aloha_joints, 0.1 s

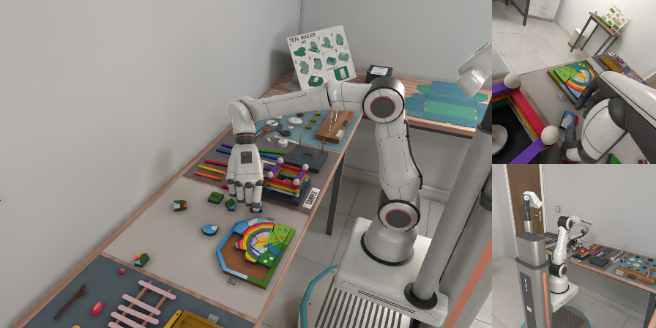R joints -6 12 99 1 108 -150, 468 167 22, -8 0 -100, -44 90 4, 25, tips 24 34 155, 24 100 157, 9 62 105, -14 57 94, -30 55 84. Torso joints 255. Camera 87 960 787, 38 -73 -57, -89 -46 -1
[-0.108, 0.203, 1.721, 0.010, 1.885, -2.619, 0.19, 0.024, 0.034, 0.155, 0.024, 0.100, 0.157, 0.009, 0.062, 0.105, -0.014, 0.057, 0.094, -0.030, 0.055, 0.084, 0.255]

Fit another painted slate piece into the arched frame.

[-0.111, 0.206, 1.729, 0.016, 1.871, -2.617, 0.19, 0.024, 0.034, 0.155, 0.024, 0.100, 0.157, 0.009, 0.062, 0.106, -0.014, 0.057, 0.094, -0.030, 0.055, 0.084, 0.255]
